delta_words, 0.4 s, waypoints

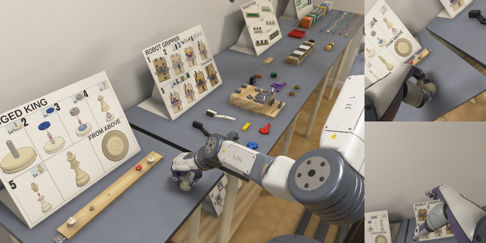R 136 225 1083, -69 65 -32, -53 -15 83, 96, tips 15 -12 123, 21 106 124, 4 106 125, -13 107 122, -28 104 102. L 37 693 686, -3 100 2, 80 3 -60, 22, tips 17 -30 124, 24 -66 125, 5 -67 124, -10 -40 58, -22 -41 52. Camera 719, 2 57 82, 100 -3 0

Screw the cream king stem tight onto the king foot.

R right 1 down 2 L right 10 down 29 near 5 tipnear 1 cw 22 tipright 2 close 14t502470488i498516495m500515495r500498498l500499498
